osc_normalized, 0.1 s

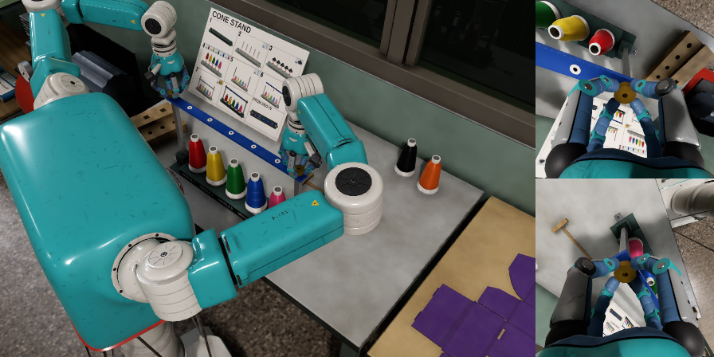R 443 -51 275, -1 -1 -100, -48 88 0, 24, tips 0 -18 123, 18 0 123, 0 19 123, -19 0 123. L 327 378 275, 1 0 -100, -99 12 -1, 23, tips 0 18 123, 18 0 122, 0 -18 123, -19 0 123. Base. Camera -66 -719 1116, 37 58 -72, 84 -54 -1

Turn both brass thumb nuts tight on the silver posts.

[-0.001, -0.003, -0.002, 0.001, 0.000, 0.331, 0.53, 0.000, -0.014, -0.002, 0.014, 0.000, -0.002, 0.000, 0.015, -0.002, -0.015, 0.000, -0.002, -0.001, -0.001, 0.002, 0.000, 0.001, 0.324, 0.54, 0.000, 0.012, 0.001, 0.009, 0.000, 0.001, 0.000, -0.009, 0.001, -0.011, 0.000, 0.001, 0.000, 0.000, 0.000]
